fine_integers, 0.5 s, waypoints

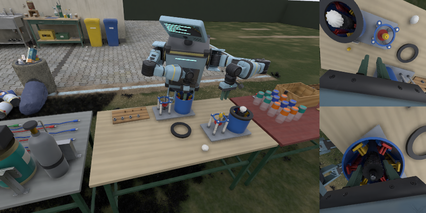R 278 36 153, 0 0 -100, 100 9 0, 58. L 407 307 272, 0 0 -100, 50 -86 0, 23. Base. Camera 1372 8 833, -79 -13 -59, -19 98 4
27793,3636,15315,-21166,-23214,-16,5834,40746,30681,27205,-30317,-8165,-65,2270,0,0,0

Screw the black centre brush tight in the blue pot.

27838,3634,15303,-29538,-10732,-12,4734,40745,30681,27210,-30312,-8163,-64,2270,-4,-23,1
